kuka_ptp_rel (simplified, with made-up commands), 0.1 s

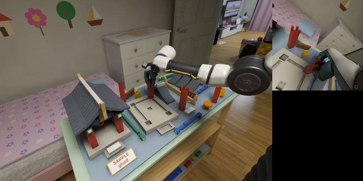R joints 37 5 54 -13 -57 28, 635 -325 142, 1 0 -100, 89 -45 1, 22, tips 16 27 124, 24 65 125, 6 65 125, -10 43 56, -22 42 51. Torso joints 436. Base. Camera 292 262 545, 51 -66 -55, -82 -57 -7

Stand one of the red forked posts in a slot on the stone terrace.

PTP_REL {A1 -0.04, A2 -0.01, A3 0.09, A4 -0.01, A5 -0.04, A6 0.00}
GRIP(9.4)
SET_thumb({thumb_x 0.0, thumb_y -6.1, thumb_z 1.0})
SET_index({index_x 1.0, index_y 4.1, index_z 1.1})
SET_middle({middle_x 0.1, middle_y 3.1, middle_z 1.1})
